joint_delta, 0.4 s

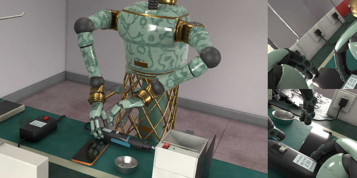R joints 95 -1 22 96 -6 41 10, 425 -1 21, 3 47 -88, 100 0 4, 32, tips 12 17 104, 17 62 105, 3 62 105. L joints 84 35 51 111 -18 49 -57, 440 48 81, 35 -27 -90, -83 35 -43, 35, tips 13 -15 104, 18 -63 106, 3 -63 106. Torso joints 678. Camera 1486 514 628, -87 -34 -34, -39 91 9

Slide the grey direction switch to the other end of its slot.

R498499500499499501500485t501524493i500483496m500491498 L445458528413468450523501t500500500i500500500m500500500
